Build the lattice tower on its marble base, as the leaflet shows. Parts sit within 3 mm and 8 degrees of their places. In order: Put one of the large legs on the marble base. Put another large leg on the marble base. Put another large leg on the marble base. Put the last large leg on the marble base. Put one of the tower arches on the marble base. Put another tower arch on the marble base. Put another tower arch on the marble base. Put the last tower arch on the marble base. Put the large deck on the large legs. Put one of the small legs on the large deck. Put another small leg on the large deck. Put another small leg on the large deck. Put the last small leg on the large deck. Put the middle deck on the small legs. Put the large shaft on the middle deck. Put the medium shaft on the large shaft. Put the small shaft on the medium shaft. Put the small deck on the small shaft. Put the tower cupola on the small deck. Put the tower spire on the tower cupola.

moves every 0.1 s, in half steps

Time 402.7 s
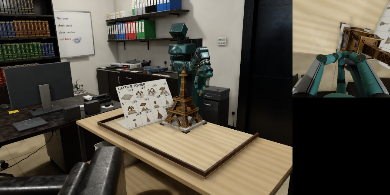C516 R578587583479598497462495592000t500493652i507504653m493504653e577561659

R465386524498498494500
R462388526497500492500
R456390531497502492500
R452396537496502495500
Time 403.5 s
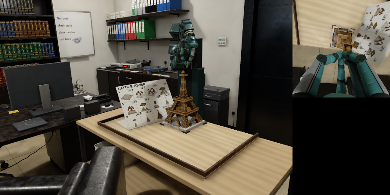C516 R560547597488599494464501593000t500493652i507504653m493504653e563535665

R473494524504504499500
R485510514
R495516506503502500500
R498514504
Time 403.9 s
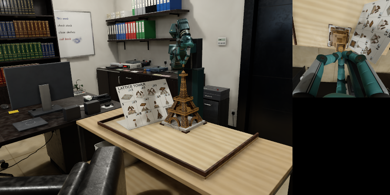C516 R556547601488599497466499594000t500493652i507504653m493504653e561539664

hold
hold
hold
hold
hold
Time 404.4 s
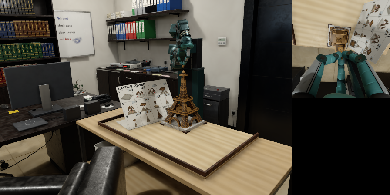C516 R556548601488599497467499594000t500493652i507504653m493504653e560540663

R500506500502500499500
R500510500504500495500
R499514498
R499516498502500499500
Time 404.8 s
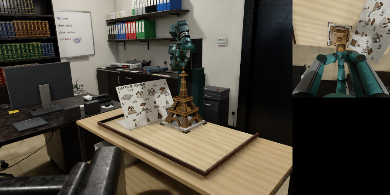C516 R556550601490600499467498594000t500493652i507504653m493504653e560541663

R500514500
R500512500
R500508500
R498508501
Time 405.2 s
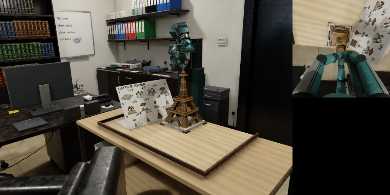C516 R556553601490599499467498594000t500493652i507504653m493504653e560544662

R498508501
R500508500502500499500
hold
hold
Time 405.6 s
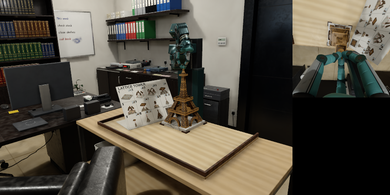C516 R556554601490600500467497594000t500493652i507504653m493504653e559545662

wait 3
Rt500503498i495497497m505497497
Rt500499500i499500500m501500500
Ri501500500m499500500
Rt500499500i501501500m498501500
Rt500498500i502501500
Rt500497500i503501500m497501500
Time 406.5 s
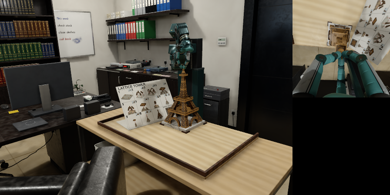C516 R556554601490600500466497594004t500491653i509505653m491505653e559546662

Rt500493500i506503500m494503500
Rm495503500
Ri503502500m497502500
hold
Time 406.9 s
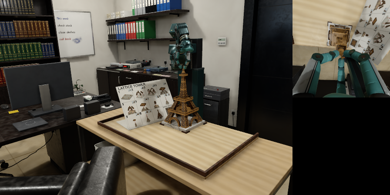C516 R556554601490600500466497594015t500484653i514508653m486508653e559546662

R500496500
R500490500
R500480500
R500472500
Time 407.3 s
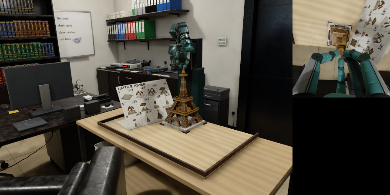C516 R556552601490600500466497594016t500484653i514508653m486508653e560543662

R498470501
R498476501
R500486500
hold
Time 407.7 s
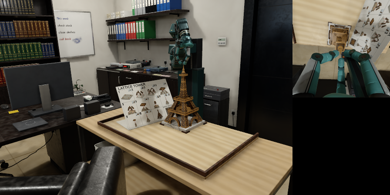C516 R556547601490600500466497594016t500484653i514508653m486508653e560535665

R500498500
hold
hold
R500496500t500495500i504502500m496502500
R503492500t500489500i509505500m491505500
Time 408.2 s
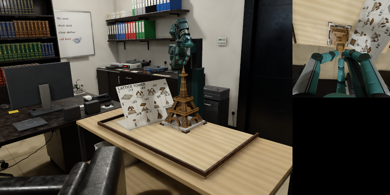C516 R556546601490600500466497594017t500483653i515508653m485508653e560534666

R511482504t500484500i513508500m486508500
R523476510499498498500t500483500i516509500m484509500
R543474517500496497500t500482500i517510500m483510500
R565480523505492496500t500486500i514508500m487508500
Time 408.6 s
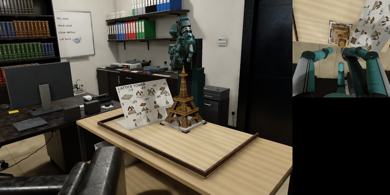C516 R561542603492600499465498594055t500463653i531518653m469518653e563530667

R588488526509486498500
R602498528510480497500
R602504525508476497500
R591506521506476498500
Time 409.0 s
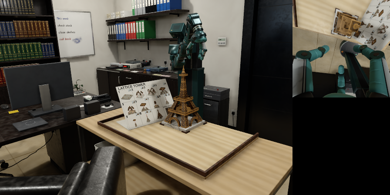C516 R581541609493600504453493588073t500455653i539523653m461522653e573530668

R576506517506480498500
R559504515505484496500
R541504511502490496500
R525504506500494497500
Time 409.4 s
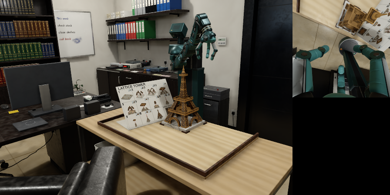C516 R595542612494600506442491581074t500455653i539523653m461522653e580530668

hold
hold
hold
hold
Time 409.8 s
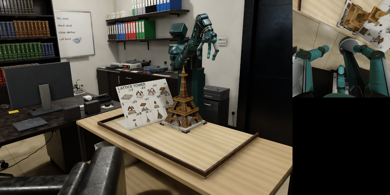C516 R596542612494600506441492580074t500455653i539523653m461522653e581531668

hold
hold
hold
hold
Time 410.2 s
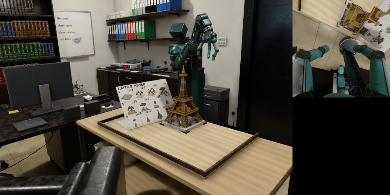C516 R596542612495600506441492580074t500455653i539523653m461522653e581531668

hold
hold
hold
hold
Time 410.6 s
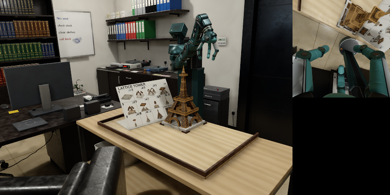C516 R596542612495600506441492580074t500455653i539523653m461522653e581531668

done
